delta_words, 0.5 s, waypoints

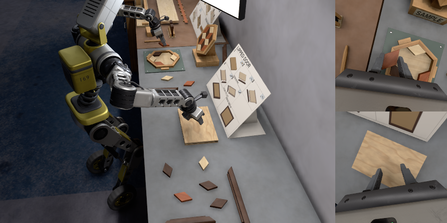R 138 972 981, 32 90 31, 70 0 -72, 51. L -22 972 1696, 40 91 7, 15 1 -99, 37. Base. Camera 1897, 0 69 73, 100 0 0

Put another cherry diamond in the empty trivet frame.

R right 25 near 124 cw 17 L right 13 down 3 near 18 cw 1 close 6 B500500500
